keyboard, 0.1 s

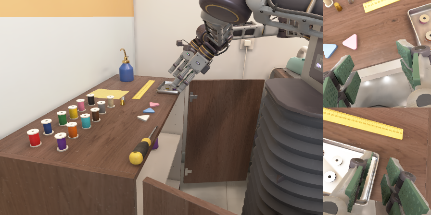R 70 261 1151, -59 80 16, 25 0 97, 26. L 76 255 897, -59 80 14, 23 0 97, 70. Camera 1160, 1 37 93, 100 -1 0

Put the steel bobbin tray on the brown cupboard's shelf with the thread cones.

R> a2 f9 w1 x12
